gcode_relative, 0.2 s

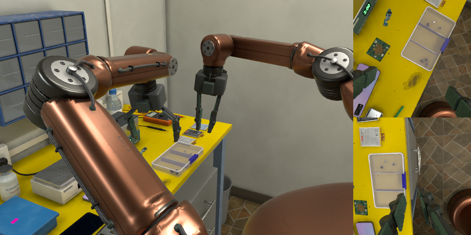R 789 -14 168, 7 9 -99, -55 -83 -11, 28. L 767 163 162, 18 -15 -97, -55 -84 3, 131. Camera -134 358 620, 88 -26 -39, -29 -96 -1

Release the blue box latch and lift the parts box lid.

T1 G91 G1 X14.1 Y8.8 Z-38.4 A1.1 B-0.5 C-4.3 S27.7
T2 G91 G1 X16.0 Y-19.7 Z-38.9 A-0.9 B-1.3 C-4.2 S131.0
